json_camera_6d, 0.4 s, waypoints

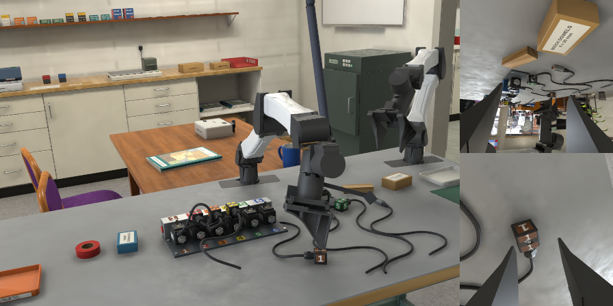R 203 196 1046, -16 99 -2, -7 -3 -100, 49. L 499 -15 1470, -46 84 -28, 63 9 -77, 75. Camera 551, -6 -96 -29
{"right": {"position": [0.203, 0.196, 1.046], "rotation": [0.985, 0.157, -0.077, -0.073, -0.028, -0.997], "gripper": 0.049}, "left": {"position": [0.499, -0.015, 1.470], "rotation": [0.626, 0.529, 0.573, 0.630, 0.089, -0.771], "gripper": 0.075}}

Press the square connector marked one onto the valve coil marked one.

{"right": {"position": [0.204, 0.218, 1.056], "rotation": [0.982, 0.174, -0.066, -0.073, 0.037, -0.997], "gripper": 0.049}, "left": {"position": [0.499, -0.015, 1.470], "rotation": [0.626, 0.529, 0.573, 0.631, 0.088, -0.771], "gripper": 0.075}}
